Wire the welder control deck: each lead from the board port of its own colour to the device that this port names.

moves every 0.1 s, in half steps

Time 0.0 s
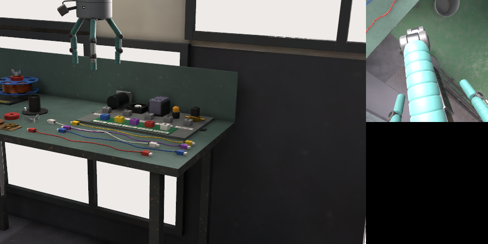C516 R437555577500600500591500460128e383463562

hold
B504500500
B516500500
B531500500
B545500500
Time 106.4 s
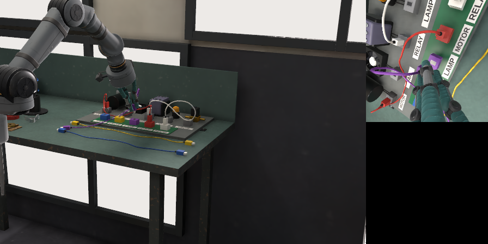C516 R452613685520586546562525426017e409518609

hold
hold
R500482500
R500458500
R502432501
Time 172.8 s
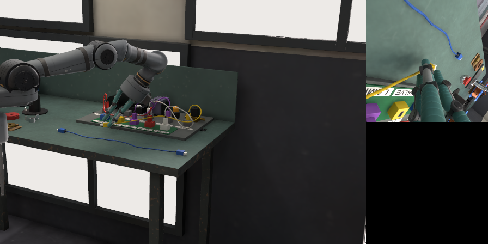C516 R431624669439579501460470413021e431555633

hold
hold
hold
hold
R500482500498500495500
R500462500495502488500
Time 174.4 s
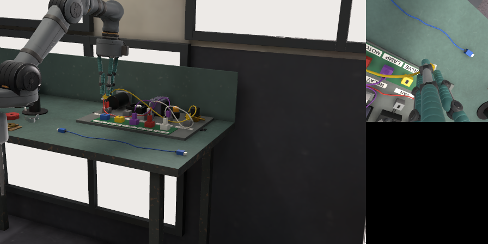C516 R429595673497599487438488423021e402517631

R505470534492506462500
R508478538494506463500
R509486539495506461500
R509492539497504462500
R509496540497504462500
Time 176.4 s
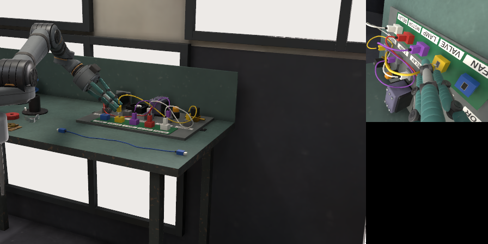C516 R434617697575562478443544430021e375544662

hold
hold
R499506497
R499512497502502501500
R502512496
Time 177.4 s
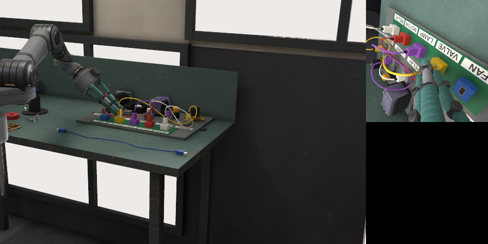C516 R435620696575562479444544430021e376544661

R502506501
R499508502499500502500
R500508500499510502500
R500510500499516502500
R501510498499512502500
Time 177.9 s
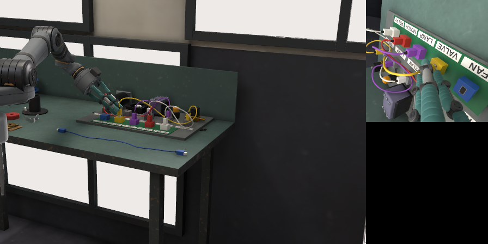C516 R435620696574562474440544433021e376546663

R504512497
R504512497501496503500
R501512498501492503500
hold
R501512498499496502500
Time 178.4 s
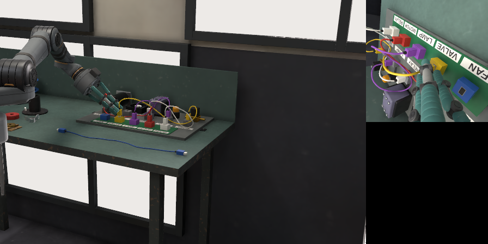C516 R435620696575562477442545432021e376546662

hold
hold
R500506500
R502502501498498504510
hold
R500500500
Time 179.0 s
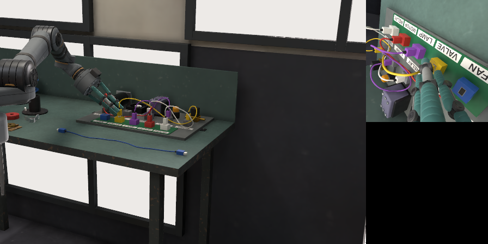C516 R435621696575562477442544431029e376546662

hold
R500498500502498501500
R500500500502486505500
R501500498501474507500
R501498494502468510500
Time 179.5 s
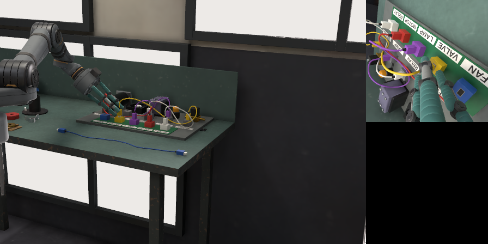C516 R435620696575564485448543426032e377542657

R498500495501466512504
R499502497498466513500
R499502497498466513500
R500500496499468511500
R500500496499468511500
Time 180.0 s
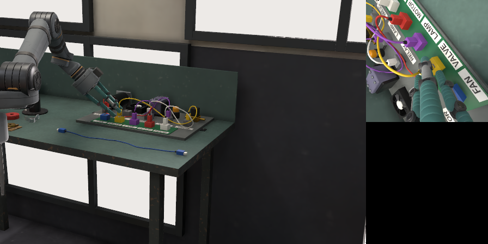C516 R435621695569572508470538412032e381531642

R502500496496466512500
R502500496496466512500
R500500496495468511500
R500500496495468511500
R501500498495466509500
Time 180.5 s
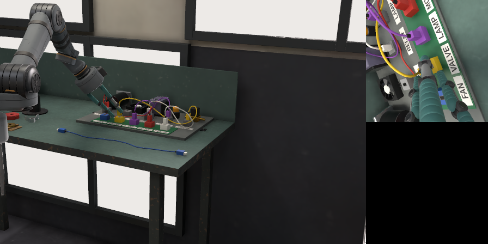C516 R435620694557579525496533406036e387524631

R502502496495466509500
R503502495493468510500
R505500496493468510500
R503502499491466509500
R504502497492466507494
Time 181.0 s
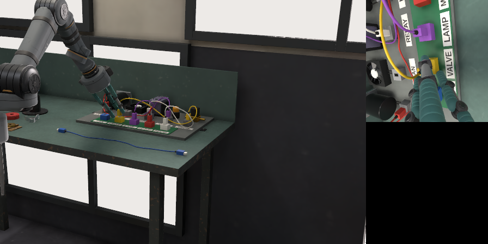C516 R435621693540584535523528407036e394519625

R504500497492466507500
R502500496492468507500
R501502498491472504500
R504502497492474503500
R506500496492474503500
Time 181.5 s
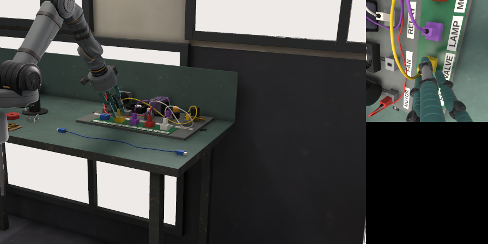C516 R436621693525589538547523415030e399513627

R507500495491472504500
R501500498491472504500
R497500501496482503500
hold
R500500500500498500500
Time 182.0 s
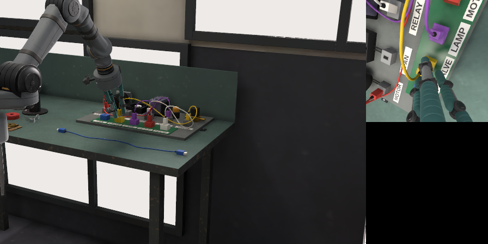C516 R437621692516591537561520423030e403516624

R500500500500498500470
R500500500500500500500
hold
hold
hold
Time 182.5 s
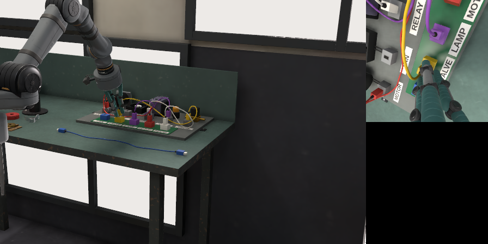C516 R437621692516591538561520424017e403516624

hold
hold
R499490497
R499482497
R501478498
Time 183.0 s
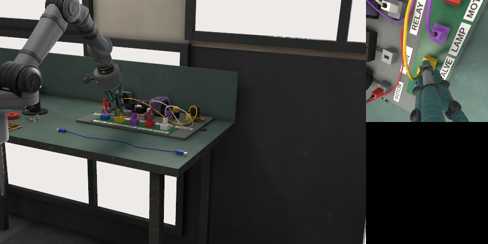C516 R437620692516591537561520424017e403515623

R499482497
R496494498
R496500500
hold
hold
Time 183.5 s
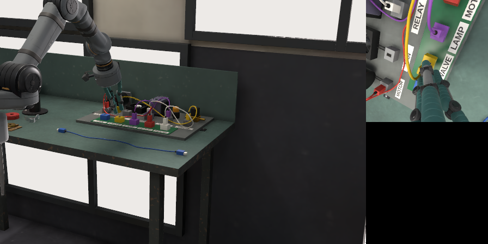C516 R436617692516591537561520424017e402514622

R500498500
hold
R500502500
R499506502496502503500
R499510502494504504500
R503510504
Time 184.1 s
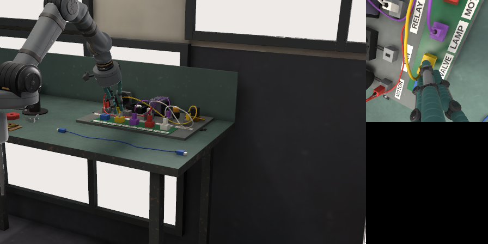C516 R436618692515592535560520422017e402515624

R504508505
R505508503
R504508502500498500500
R501506503500494500500
R499506502500490500500
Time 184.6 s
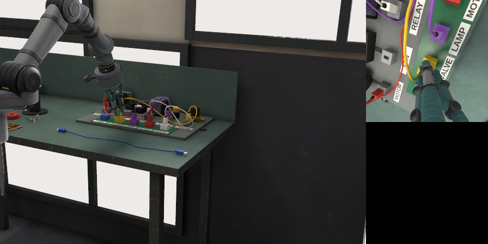C516 R437620693515593535561519423017e403517625

R496506498500494500500
R496508498500502500500
R497508496499512502500
R498508499499516502500
R500508500497512501500
